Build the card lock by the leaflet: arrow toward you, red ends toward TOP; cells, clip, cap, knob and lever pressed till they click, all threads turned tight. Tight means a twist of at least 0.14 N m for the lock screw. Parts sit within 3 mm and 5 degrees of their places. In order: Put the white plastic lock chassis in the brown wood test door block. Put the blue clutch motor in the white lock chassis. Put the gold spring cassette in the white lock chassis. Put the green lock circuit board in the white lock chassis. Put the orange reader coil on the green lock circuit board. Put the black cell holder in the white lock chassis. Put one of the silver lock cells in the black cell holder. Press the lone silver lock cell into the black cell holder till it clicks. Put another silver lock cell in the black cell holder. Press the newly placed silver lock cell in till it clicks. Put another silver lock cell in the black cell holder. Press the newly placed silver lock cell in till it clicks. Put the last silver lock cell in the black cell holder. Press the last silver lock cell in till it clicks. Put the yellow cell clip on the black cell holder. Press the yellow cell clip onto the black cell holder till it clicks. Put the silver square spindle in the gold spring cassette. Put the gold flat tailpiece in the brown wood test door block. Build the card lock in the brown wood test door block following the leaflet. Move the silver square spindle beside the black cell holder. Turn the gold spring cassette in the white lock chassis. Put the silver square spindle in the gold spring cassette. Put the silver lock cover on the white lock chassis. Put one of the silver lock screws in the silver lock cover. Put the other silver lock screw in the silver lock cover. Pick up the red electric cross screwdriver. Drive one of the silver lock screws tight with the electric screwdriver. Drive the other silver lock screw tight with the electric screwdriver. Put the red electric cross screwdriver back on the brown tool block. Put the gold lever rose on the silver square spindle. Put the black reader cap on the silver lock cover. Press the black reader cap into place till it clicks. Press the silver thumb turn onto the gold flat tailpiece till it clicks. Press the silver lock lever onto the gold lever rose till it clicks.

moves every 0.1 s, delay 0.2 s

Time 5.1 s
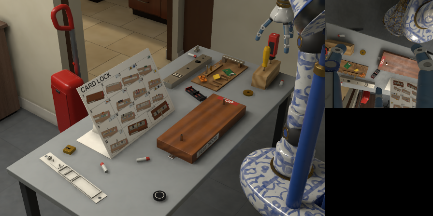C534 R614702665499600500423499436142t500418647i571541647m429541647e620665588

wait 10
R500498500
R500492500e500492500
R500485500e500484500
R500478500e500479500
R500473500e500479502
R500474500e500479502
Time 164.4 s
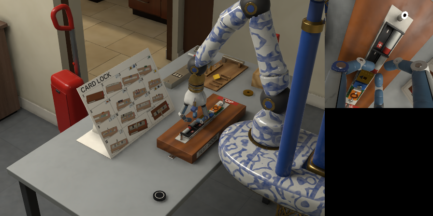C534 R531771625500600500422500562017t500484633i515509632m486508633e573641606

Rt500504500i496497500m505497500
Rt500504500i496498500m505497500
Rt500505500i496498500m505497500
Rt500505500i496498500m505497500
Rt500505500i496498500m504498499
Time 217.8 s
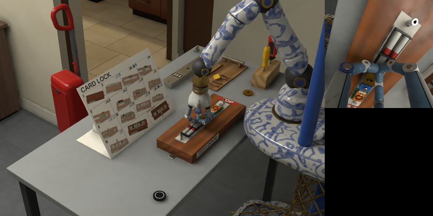C534 R534771622500600500421500561000t500492634i507504634m494504634e586646633

R500511500t500503497
R500510500
Rm506497497
R501502500t500502499i495498498m505498498
R501495500t500498500i500501499m500500499
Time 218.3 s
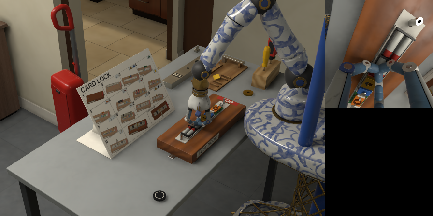C534 R534774622500600500421500561000t500493632i507503633m494503633e584647633

R501488500t500494500i504504499m495503499
R500483500t500493500i506504499m493504499
R500485500
hold
hold
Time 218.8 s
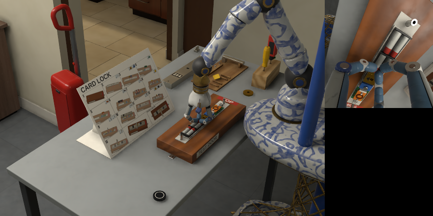C534 R535769622500600500421500561012t500486633i512507632m488507632e588645632

hold
hold
R504500513500501500500t500495500i505503500m496503500
R509501526500503500500t500489500i510506500m491505500
R514503540500505499500t500486500i512507500m488507500
R516504547500507498500t500490500
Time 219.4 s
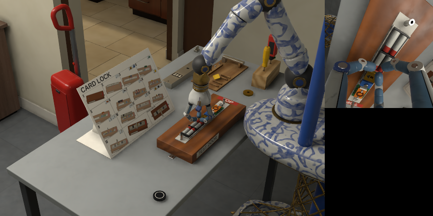C534 R535769625500600500422500562019t500482633i515508632m485509633e589644634

R517504553501508498500
R518504554501509498500
R519503555501510498500
R519503554501511497500
R519504555501512497500
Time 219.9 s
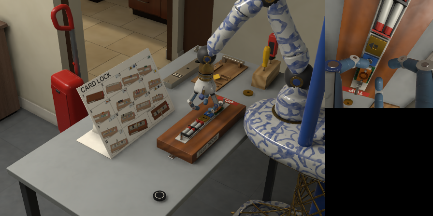C534 R544771650503600500431502572043t500470633i525514633m474515633e593644643

R518504555501512497500
R518504555501512497500
R518504554501512497500
R518504555501512497500
R519503555501512497500
